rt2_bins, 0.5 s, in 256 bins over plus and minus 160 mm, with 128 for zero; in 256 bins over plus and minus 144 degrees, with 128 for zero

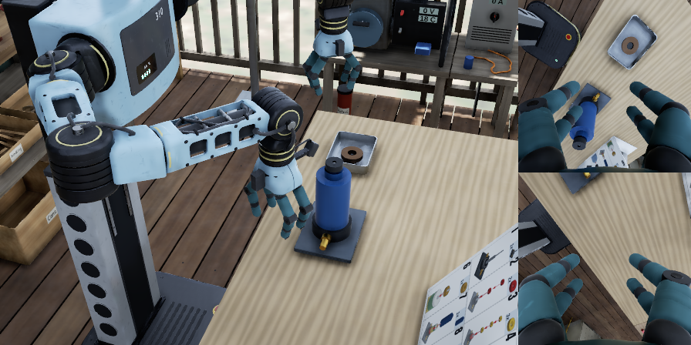R 460 -220 254, 0 0 -100, 87 -50 0, 60, tips 19 -38 131, 19 38 131, -19 38 131, -19 -38 131. L 443 221 278, 1 0 -100, 81 59 0, 60, tips 19 39 131, 19 -38 131, -19 -38 131, -19 38 131. Base. Camera 739 -1009 1017, -29 73 -62, 94 34 -4

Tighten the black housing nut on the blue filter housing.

0 128 128 128 128 128 128 118 128 128 128 128 128 128 128 128 128 128 128 128 128 129 128 128 128 128 118 128 128 128 128 128 128 128 128 128 128 128 128 128 128 128
